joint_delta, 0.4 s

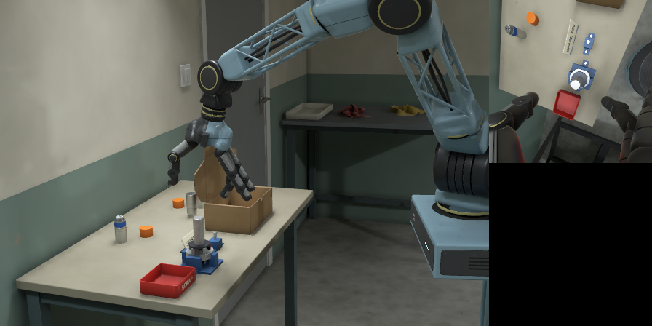R joints -57 36 -72 109 42 50 149, 713 17 227, 24 -8 -97, -97 0 -24, 110, tips 0 -68 176, 30 124 157, 0 66 178, -30 124 157. Torso joints 468. Camera 410 1444 641, 13 -96 -24, -99 -12 -3

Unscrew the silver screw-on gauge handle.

R603581541409521669630501t500500500i500502499m500500500r500502499
